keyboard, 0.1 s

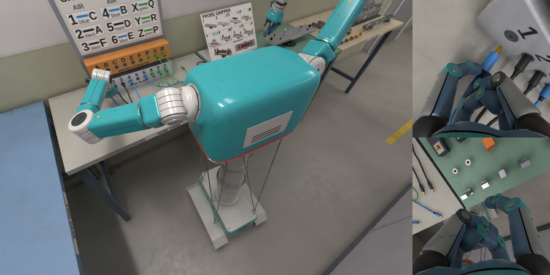R 335 480 1102, -14 98 13, 72 20 -66, 0, tips 0 18 95, 15 0 123, 0 -16 67, -15 0 123. L -509 703 845, -28 85 46, -47 -53 70, 0, tips 0 -18 95, 8 0 121, 0 16 67, -9 0 121. Base. Camera 1597, 1 78 62, 100 -1 0

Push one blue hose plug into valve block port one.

L> a1 w1
